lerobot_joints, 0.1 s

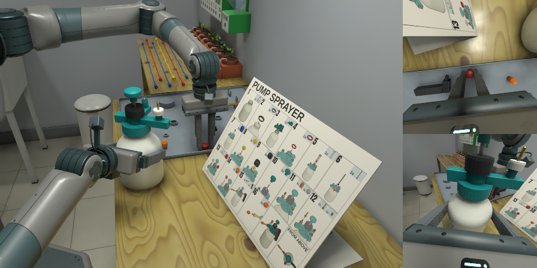R joints 55 23 -77 118 -118 38 -1, 456 189 93, 2 91 -42, 100 -2 0, 117. L joints 88 58 -101 103 86 -78 -12, 583 375 22, 1 0 -100, -84 -54 -1, 25. Torso joints 631. Base. Camera 836 -485 593, -25 82 -51, 96 29 0
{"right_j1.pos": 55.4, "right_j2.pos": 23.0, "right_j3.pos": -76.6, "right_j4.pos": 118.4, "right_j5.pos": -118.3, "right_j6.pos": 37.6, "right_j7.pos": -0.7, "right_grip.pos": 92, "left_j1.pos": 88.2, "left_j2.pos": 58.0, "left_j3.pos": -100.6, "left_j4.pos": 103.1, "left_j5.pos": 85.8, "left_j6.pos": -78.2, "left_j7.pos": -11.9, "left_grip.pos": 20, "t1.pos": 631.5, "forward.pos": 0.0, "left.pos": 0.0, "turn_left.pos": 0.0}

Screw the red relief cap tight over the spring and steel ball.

{"right_j1.pos": 55.4, "right_j2.pos": 23.0, "right_j3.pos": -76.6, "right_j4.pos": 118.5, "right_j5.pos": -118.3, "right_j6.pos": 37.7, "right_j7.pos": -0.6, "right_grip.pos": 84, "left_j1.pos": 91.7, "left_j2.pos": 58.6, "left_j3.pos": -98.7, "left_j4.pos": 104.7, "left_j5.pos": 88.6, "left_j6.pos": -82.5, "left_j7.pos": -8.9, "left_grip.pos": 15, "t1.pos": 631.5, "forward.pos": 0.0, "left.pos": 0.0, "turn_left.pos": 0.0}
